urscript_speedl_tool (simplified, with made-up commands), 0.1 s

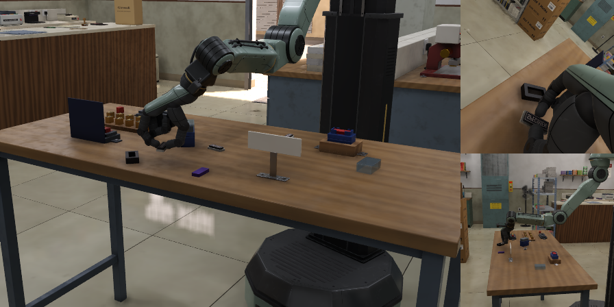R -163 369 1242, -2 100 1, -95 -2 30, 6, tips 22 38 129, 25 71 131, 8 54 75, -13 52 68. Base. Camera 403, 0 29 96, 100 -1 0

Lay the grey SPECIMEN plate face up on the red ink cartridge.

speedl(in_tool([-0.021, -0.034, -0.025, -0.04, 0.09, -0.13]), a=5)
rq_move(255)
set_thumb([0.000, 0.000, 0.000])
set_index([0.000, 0.000, 0.000])
set_middle([0.000, 0.000, 0.000])
set_ring([0.000, 0.000, 0.000])
set_base([0.000, 0.000, 0.00])
